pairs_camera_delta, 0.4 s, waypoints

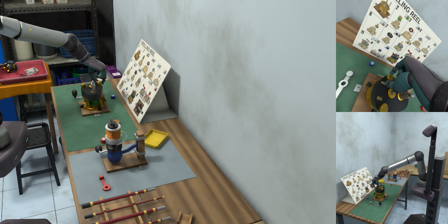R -334 -145 1633, -2 88 48, 98 -8 19, 9, tips 16 30 125, 15 64 126, 6 44 70, -10 41 63, -21 40 57. Base. Camera 794, 3 -88 -48

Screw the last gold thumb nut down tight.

position x=+0 y=+0 z=+0 grip=-3 thumb thumb_x=-15 thumb_y=+3 thumb_z=+0 index index_x=+14 index_y=-3 index_z=-1 middle middle_x=+0 middle_y=+0 middle_z=+0 ring ring_x=+0 ring_y=+0 ring_z=+0 little little_x=+0 little_y=+0 little_z=+0 | base forward=+0 left=+0 turn_left=+0.0
